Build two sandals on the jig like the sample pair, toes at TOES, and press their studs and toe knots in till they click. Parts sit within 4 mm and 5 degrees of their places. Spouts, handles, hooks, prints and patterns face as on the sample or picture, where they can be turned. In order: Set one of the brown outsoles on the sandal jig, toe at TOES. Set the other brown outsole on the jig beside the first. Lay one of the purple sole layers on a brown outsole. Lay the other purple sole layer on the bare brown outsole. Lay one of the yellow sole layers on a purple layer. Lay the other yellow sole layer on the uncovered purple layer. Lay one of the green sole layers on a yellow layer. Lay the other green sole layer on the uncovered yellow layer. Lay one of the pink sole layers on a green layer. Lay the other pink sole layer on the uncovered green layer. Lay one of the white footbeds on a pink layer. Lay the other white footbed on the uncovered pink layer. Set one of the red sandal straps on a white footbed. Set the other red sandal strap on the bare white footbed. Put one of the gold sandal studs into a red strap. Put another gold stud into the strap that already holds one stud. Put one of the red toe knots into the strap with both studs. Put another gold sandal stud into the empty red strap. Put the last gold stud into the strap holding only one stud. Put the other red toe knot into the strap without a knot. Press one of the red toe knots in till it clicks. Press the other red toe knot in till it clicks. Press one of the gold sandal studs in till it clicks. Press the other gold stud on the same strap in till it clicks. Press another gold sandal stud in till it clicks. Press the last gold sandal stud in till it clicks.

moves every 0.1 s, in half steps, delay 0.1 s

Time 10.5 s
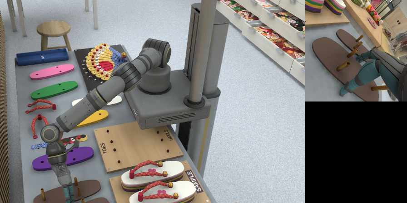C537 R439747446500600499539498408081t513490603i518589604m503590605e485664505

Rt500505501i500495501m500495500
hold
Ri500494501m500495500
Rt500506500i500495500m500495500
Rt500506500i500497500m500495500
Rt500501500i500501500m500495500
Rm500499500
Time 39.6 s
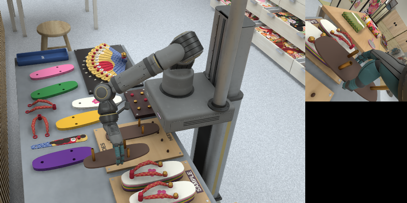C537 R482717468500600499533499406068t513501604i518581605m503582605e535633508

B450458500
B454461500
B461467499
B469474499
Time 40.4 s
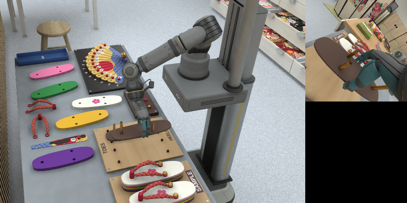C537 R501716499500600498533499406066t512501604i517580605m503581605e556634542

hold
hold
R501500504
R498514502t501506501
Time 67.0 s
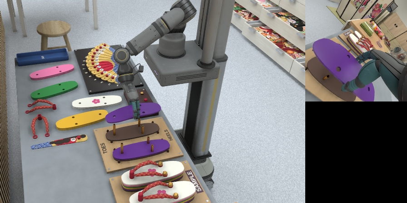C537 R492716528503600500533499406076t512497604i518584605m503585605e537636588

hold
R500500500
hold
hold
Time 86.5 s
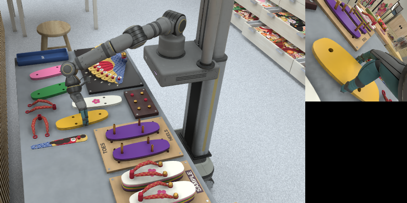C537 R436745546501600499544499410077t513495604i518586605m503583605e489670595

Rm500501500
R500494500
R500478500t500503500m500499500
R500454500t500502500
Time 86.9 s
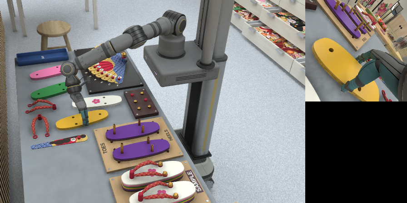C537 R436745546501600499544499410076t513496605i518586605m503585605e489670595

R498422502
R500398502500502500500
R502380502500506500500
R506380501500516500500
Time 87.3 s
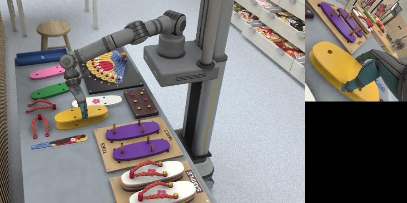C537 R436731546501600499543499410076t513497604i518586605m503585605e492661594

R509398505500528500500
R513422506500540498500
R517446505500548498500
R517464505500552498500
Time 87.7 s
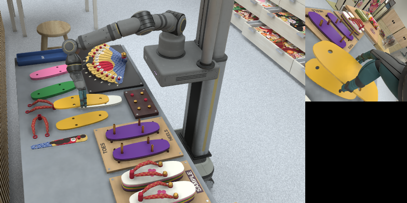C537 R438717546501600499527499404076t513497604i518586605m503585605e499650593

R519478505500552500500
R517488507500552500500
R517494505500552500500
R517496507500552500500
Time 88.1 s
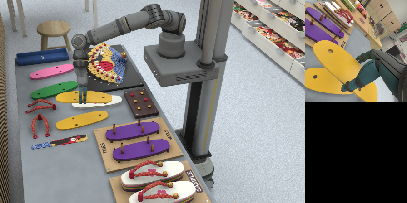C537 R440715546500600499503499400076t513497604i518586605m503585605e507644591

R517496505500554500500
R519498507500554500500
R517498505500554500500
R517500505500552500500
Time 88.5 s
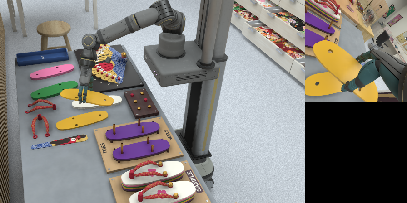C537 R443714547500600499474499403076t513497604i518586605m503585605e516639590

R517498505500552500500
R517500505500552500500
R517498505500552500500
R517498505500552500500
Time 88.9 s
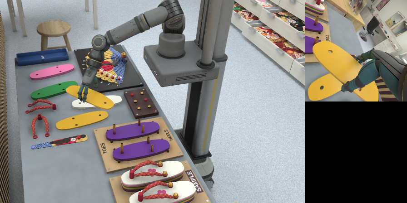C537 R446715548500600499445499416076t513497604i518586605m503585605e527636590

R517498505500554500500
R517498505500554500500
R517498505500554500500
R517500505500552500500
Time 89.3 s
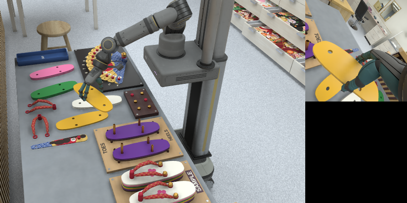C537 R449714548500600499426499433076t513497604i518586605m503585605e533636589

R517500505498552500500
R517498505498552500500
R517498505498554500500
R517498505500554500500
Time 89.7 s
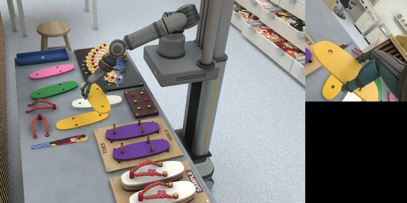C537 R451715549500600498411499455076t513497604i518586605m503585605e542640587

R517498505500554500500e550560484
R517498505500554500500e541548489
R517498505498554500500e529534493
R517500505498554500500e520524497
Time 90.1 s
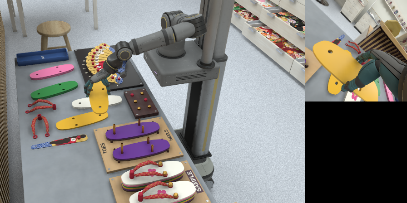C537 R455714549499600499401499486076t513497604i518586605m503585605e552650585

R515500506500554502500e514520498
R517500505500554502500e508518497
R515500506500554502500e502510498
R517498505498554500500e495504497
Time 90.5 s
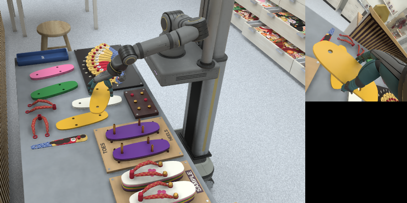C537 R457715550498600499401498514076t513497604i518586605m503585605e553653584

R515498506498554500500e487500496
R517498503498554500500e483494497
R517500503500554500500e477494496
R517498503500554500500e477498494
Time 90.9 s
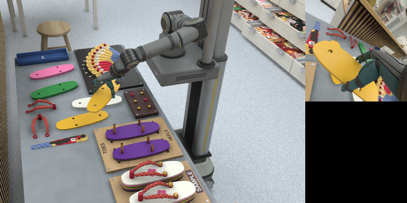C537 R460714550498600499409498542076t513497604i518586605m503585605e551653584

R515498506500552500500e472498492
R515498506500552500500e472502492
R515500506500552500500e472510490
R517500505500554500500e468506491
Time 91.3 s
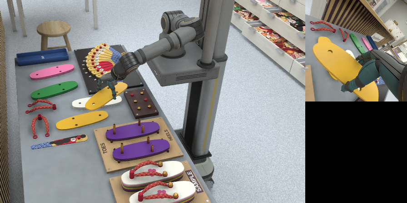C537 R463714551497600500422498563076t513497604i518586605m503585605e548652583

R517500505500554500500e464504492
R517502505500554500500
R517502505498552500500
R515506506500550500500e463508494
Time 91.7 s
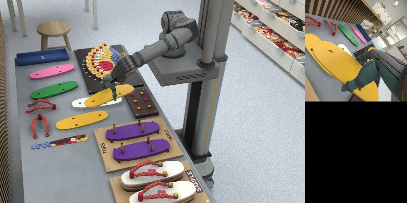C537 R465715551497600500443498582076t513497604i518586605m503585605e543653582

R513508504500544500500e463502496
R511510504500536500500
hold
R502504502500512500500
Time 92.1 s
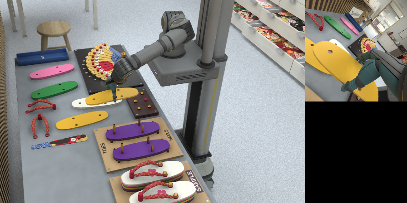C537 R468716552497600501465498594076t513497604i518586605m503585605e537654581

hold
hold
hold
hold
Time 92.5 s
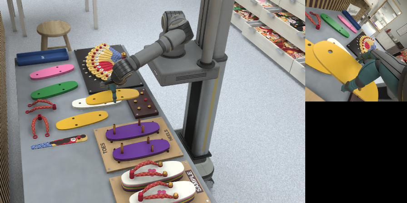C537 R468716552497600501467498594076t513497604i518586605m503585605e537655580

hold
B500502500
B498509500
B495520500
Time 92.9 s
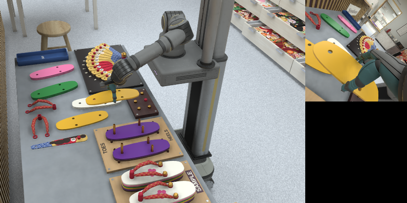C537 R468716551497600501467498594076t513497604i518586605m503585605e537655579

R502500500 B491534500
B489546500
B486556500
B485562500
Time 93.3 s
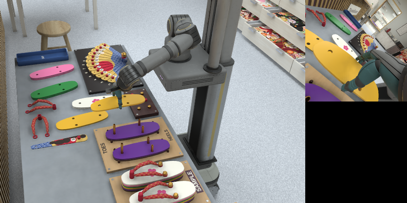C537 R478716536497600501467498594076t513497604i518586605m503585605e547655565

B484565500
B484565500
B485562500
B486556500
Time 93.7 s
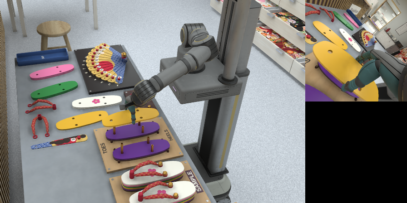C537 R493717513497600501467498594076t513497604i518586605m503585605e561655542

B488547500
B491536500
B494524500
hold
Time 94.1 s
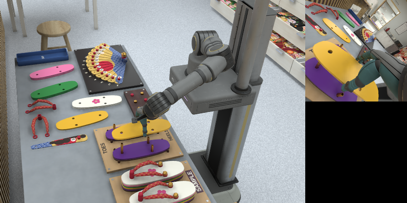C537 R501716500497600501467498594076t513497604i518586605m503585605e569655530

hold
hold
hold
hold
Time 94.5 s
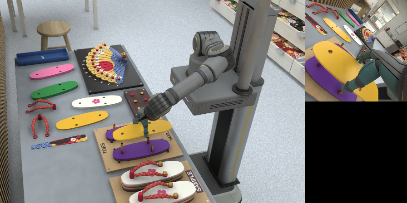C537 R501716499497600501467498594076t513497604i518586605m503585605e570655528

hold
hold
R498510500
R498522500498500500500
